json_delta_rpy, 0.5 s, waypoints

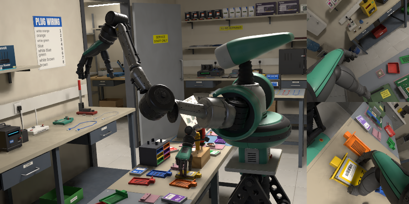R 377 -305 23, 2 -1 -100, 7 100 -1, 69, tips 15 4 124, 24 88 125, 6 88 125, -10 43 56, -22 42 51. L 482 331 624, 0 0 -100, -100 1 0, 96, tips 15 12 123, 21 -106 124, 4 -106 125, -13 -107 122, -28 -104 102. Base. Camera -269 1522 763, 40 -90 -18, -91 -40 -6

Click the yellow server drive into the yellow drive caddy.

{"right": {"position": {"x": 0.1, "y": 0.0, "z": -0.2}, "rotation": {"roll": -0.1, "pitch": 0.0, "yaw": 0.0}, "grip": 0.79, "thumb": {"thumb_x": 0.0, "thumb_y": -3.5, "thumb_z": 0.0}, "index": {"index_x": 0.1, "index_y": 4.5, "index_z": 0.1}, "middle": {"middle_x": 0.0, "middle_y": 4.1, "middle_z": 0.1}, "ring": {"ring_x": 0.1, "ring_y": -1.9, "ring_z": 5.1}, "little": {"little_x": 0.7, "little_y": -1.9, "little_z": 6.3}}, "left": {"position": {"x": 0.0, "y": -0.1, "z": 0.1}}, "base": {"forward": 0.0, "left": 0.2, "turn_left": 0.0}}
